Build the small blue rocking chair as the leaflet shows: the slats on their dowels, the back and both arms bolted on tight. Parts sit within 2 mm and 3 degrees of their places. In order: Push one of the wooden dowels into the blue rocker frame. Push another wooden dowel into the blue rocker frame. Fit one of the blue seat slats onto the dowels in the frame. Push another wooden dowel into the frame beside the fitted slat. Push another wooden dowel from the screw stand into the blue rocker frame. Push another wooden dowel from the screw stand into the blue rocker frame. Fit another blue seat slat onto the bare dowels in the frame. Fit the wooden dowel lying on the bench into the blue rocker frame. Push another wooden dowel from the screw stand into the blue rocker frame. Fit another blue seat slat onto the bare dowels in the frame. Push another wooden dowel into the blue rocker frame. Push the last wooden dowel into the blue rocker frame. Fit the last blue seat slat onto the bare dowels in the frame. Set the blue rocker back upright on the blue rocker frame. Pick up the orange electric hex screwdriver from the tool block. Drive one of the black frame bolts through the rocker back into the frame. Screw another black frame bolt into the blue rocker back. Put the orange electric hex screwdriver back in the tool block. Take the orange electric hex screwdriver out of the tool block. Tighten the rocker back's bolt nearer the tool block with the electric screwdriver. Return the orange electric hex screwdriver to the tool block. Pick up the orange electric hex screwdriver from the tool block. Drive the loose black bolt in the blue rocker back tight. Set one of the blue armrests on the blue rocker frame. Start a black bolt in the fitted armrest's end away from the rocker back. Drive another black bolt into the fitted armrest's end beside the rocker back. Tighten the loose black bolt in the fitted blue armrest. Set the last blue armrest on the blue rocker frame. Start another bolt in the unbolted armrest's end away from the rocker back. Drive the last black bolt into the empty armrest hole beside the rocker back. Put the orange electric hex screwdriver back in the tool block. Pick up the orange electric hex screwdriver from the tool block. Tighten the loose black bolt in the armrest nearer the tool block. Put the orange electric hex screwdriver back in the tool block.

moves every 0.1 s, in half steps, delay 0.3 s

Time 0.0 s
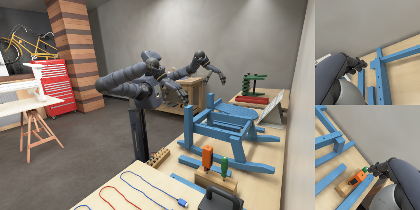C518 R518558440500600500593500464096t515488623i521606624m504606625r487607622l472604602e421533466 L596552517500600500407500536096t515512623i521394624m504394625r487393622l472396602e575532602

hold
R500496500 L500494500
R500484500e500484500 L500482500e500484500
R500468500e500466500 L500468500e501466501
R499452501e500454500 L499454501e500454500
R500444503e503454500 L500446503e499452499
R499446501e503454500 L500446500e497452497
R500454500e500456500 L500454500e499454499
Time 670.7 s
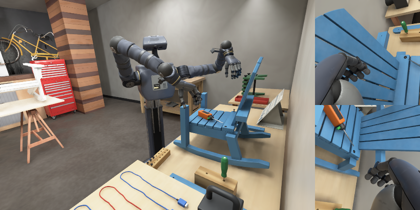C518 R538563442519592465588500548063t515508624i521586625m504586625r488587622l474582611e447481477 L618540507500600500493500600064t515492625i521414625m504414625r487413622l473411609e630533598

R576524537496494482500e534530480
R591530548494494477500e541540476
R599532559494496475500e544552470
R601534569494500475500
R595536578496504476500
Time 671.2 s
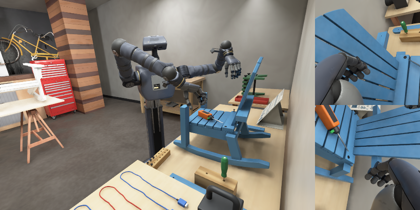C518 R552567448531588463585492552063t515508624i521586625m504586625r488587622l474582611e454488473 L618540507500600501493500600064t515492625i521414625m504414625r487413622l473411609e630533598

R586536583496508479500e547586467
R575536586497512486500e548594472 L500500500
R557538588500516494500e549600479
R538536589501516501500e545600486
R521534589501512510500e541598493
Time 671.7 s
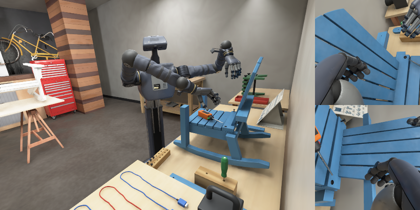C518 R577576467546578458584477549063t515508624i521586625m504586625r488587622l474582611e467507465 L618540507500600500493500600064t515492625i521414625m504414625r487413622l473411609e630533598

R507532586503508517500e541596501
R494528582504506521500e534584506
R485522575506502523500e531576511
R480518565506498523500e523570511
R479512555506496523500e523556514
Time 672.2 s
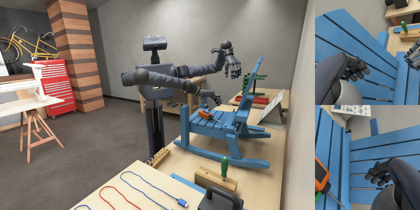C518 R584585490535582455591483539063t515508624i521586625m504586625r488587622l474582611e478532464 L618540507500600501493500600064t515492625i521414625m504414625r487413622l473411609e630533598

R480508542504496518500e518540513
R484504530503496511500e513526510
R490502516501498507500e506518506
hold
hold
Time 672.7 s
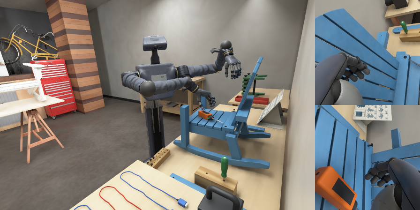C518 R579589506519589459591499541063t515508624i521586625m504586625r488587622l474582611e483545467 L618540507500600500493500600064t515492625i521414625m504414625r487413622l473411609e630534598

R500500500
hold
R501504499
R504520490503500500500
R507538482504502501500
R508544477
